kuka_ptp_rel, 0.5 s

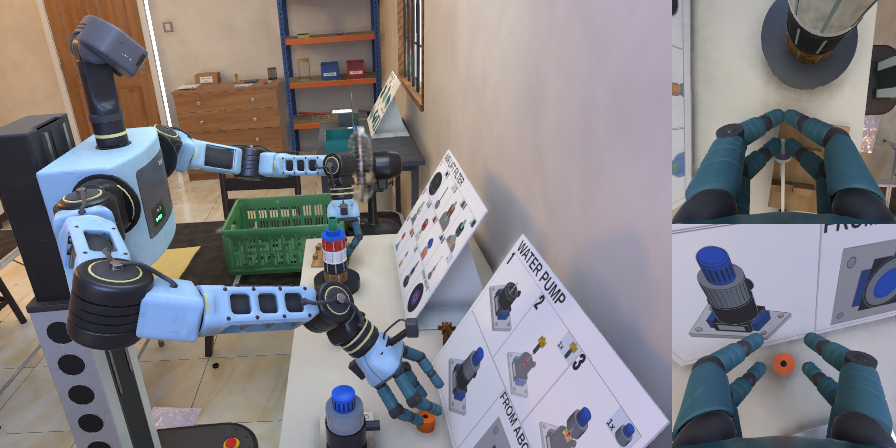R joints 90 71 -110 98 43 -45 160, 598 -427 857, 66 -20 -72, -30 -95 -1, 41, tips 19 -29 131, 19 29 131, -19 29 131, -19 -29 131. L joints 59 39 -59 88 -100 87 -141, 519 147 845, -1 -31 -95, -100 4 0, 0, tips 18 7 130, 19 -7 130, -19 -10 131, -19 8 131. Torso joints 643. Base. Camera 450 -1060 1451, 4 91 -40, 100 -7 -7

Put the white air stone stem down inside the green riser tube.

R: GRIP(42.2)
L: PTP_REL {A1 0.41, A2 0.26, A3 0.24, A4 0.29, A5 0.38, A6 0.55, A7 0.13}
